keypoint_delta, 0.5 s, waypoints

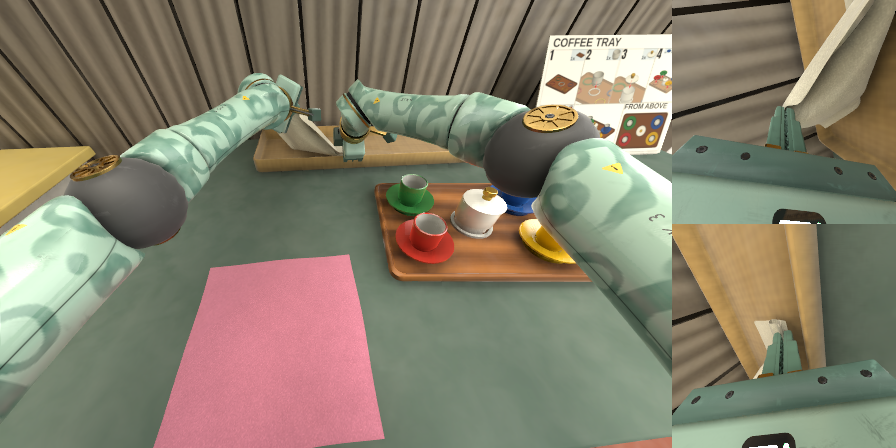R 33 314 586, -6 77 63, 7 63 -77, 2. L -113 218 649, 10 35 93, -45 85 -28, 2. Base. Head -6 46. Camera 342, 0 72 70, 100 0 0

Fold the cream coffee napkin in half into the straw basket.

R499501500500496503502502497 L500501501500501499504493501 B500500500 E500500
